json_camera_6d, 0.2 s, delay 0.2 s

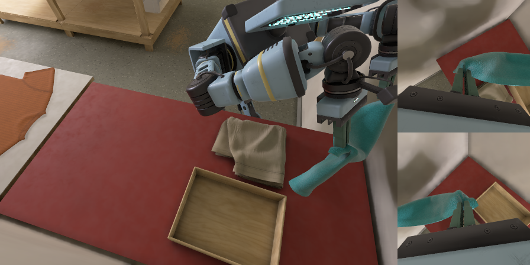R 330 18 475, 31 83 47, -77 50 -38, 4. L 559 -116 622, 25 81 53, -86 44 -27, 6. Base. Camera 833, 0 -53 -85
{"right": {"position": [0.330, 0.018, 0.475], "rotation": [0.553, 0.242, -0.797, -0.773, 0.505, -0.384], "gripper": 0.004}, "left": {"position": [0.559, -0.116, 0.622], "rotation": [0.450, 0.385, -0.805, -0.856, 0.443, -0.266], "gripper": 0.006}, "base": [0.000, 0.000, 0.000]}

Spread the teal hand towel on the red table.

{"right": {"position": [0.292, 0.003, 0.477], "rotation": [0.461, 0.267, -0.846, -0.832, 0.462, -0.308], "gripper": 0.006}, "left": {"position": [0.574, -0.145, 0.596], "rotation": [0.426, 0.316, -0.848, -0.856, 0.445, -0.265], "gripper": 0.006}, "base": [0.000, 0.000, 0.000]}
